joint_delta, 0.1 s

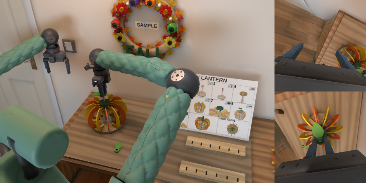R joints 118 3 -101 91 117 -81 -23, 653 260 219, 0 0 -100, 96 29 0, 25. L joints 118 78 -96 106 101 -109 54, 639 574 265, 0 0 -100, 42 -91 0, 110. Torso joints 516. Camera -173 -580 1022, 66 49 -57, 57 -82 -5

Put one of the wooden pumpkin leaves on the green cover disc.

R496502501502499504498475
